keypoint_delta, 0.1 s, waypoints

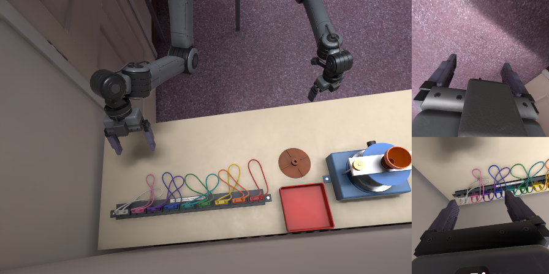R -299 696 243, 5 86 -50, 100 0 9, 94. L 375 1009 566, 0 100 0, -90 0 -44, 94. Base. Camera 1638, -12 93 35, 99 12 0

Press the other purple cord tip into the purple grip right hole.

done
